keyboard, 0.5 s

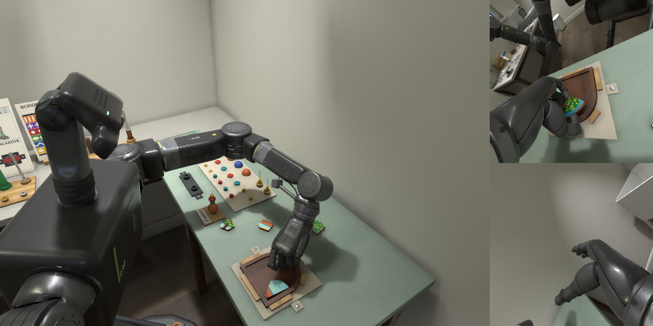R 114 420 121, 51 -9 85, 86 0 -52, 96, tips 15 -12 123, 21 106 124, 4 106 125, -13 107 122, -28 104 102. L 89 650 490, 0 100 0, 63 0 78, 22, tips 17 -21 107, 17 -71 107, 6 -45 62, -10 -42 56, -22 -42 51. Base. Camera 678, -1 56 83, 100 2 0

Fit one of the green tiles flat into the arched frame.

L> a1 f5 x15
